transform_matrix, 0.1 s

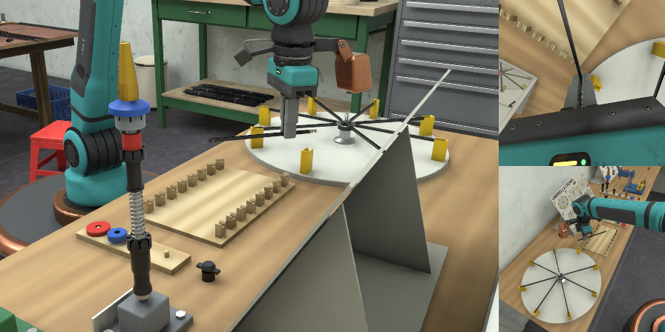R 760 36 101, 0 -1 -100, -91 41 0, 4. Camera 1351 -613 403, -67 63 -39, 68 73 2
matrix: -0.406 -0.914 0.002 0.760 -0.914 0.406 -0.006 0.036 0.004 -0.004 -1.000 0.101; gripper: 0.004

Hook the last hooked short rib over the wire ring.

matrix: -0.077 -0.997 -0.004 0.743 -0.997 0.077 0.005 0.114 -0.004 0.005 -1.000 0.100
